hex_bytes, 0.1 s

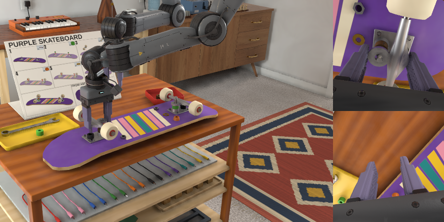R -175 530 1440, 0 100 0, 100 0 -6, 40. L -197 573 1195, 0 100 0, -75 0 -66, 64. Base. Camera 1411, 2 40 91, 100 -4 0

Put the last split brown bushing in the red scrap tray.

8008008008008008009408247EA7228008008006D6800800800
